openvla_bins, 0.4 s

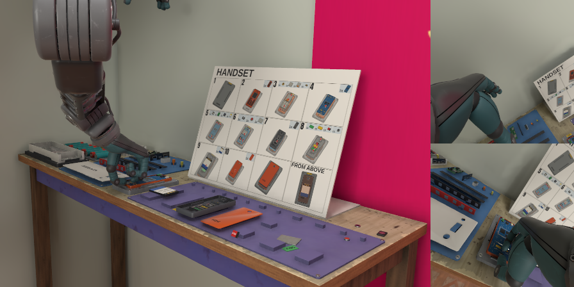R -202 99 1036, -3 97 25, 79 -13 60, 3, tips 18 33 106, 18 60 108, 7 43 69, -10 40 62. L -174 -362 1132, -2 98 18, -72 11 -68, 96, tips 15 12 123, 21 -106 124, 4 -106 125, -13 -107 122. Base. Camera 296, 2 -98 -18

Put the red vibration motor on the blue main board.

130 118 123 128 128 128 11 128 128 128 128 128 128 128 129 129 128 128 131 128 128 128 128 128 128 255 128 128 128 128 128 128 128 128 128 128 128 128 128 128 128
